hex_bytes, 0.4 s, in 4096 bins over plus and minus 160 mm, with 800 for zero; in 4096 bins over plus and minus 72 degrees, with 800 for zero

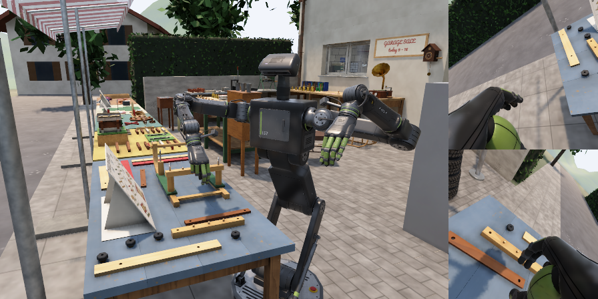R -90 434 1187, 0 100 -1, 37 -1 -93, 41, tips 15 19 124, 23 75 125, 7 75 126, -10 40 66, -21 39 60. L 352 282 970, 0 100 0, 69 0 72, 96, tips 15 12 123, 21 -106 124, 4 -106 125, -13 -107 122, -28 -104 102. Base. Camera 592, 0 25 97, 100 0 0

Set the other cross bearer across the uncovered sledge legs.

75EC648CD80080080092C800800800800800800800800800800800800800800800800800800800800800000800800800800800800800800800800800800800800800800800800
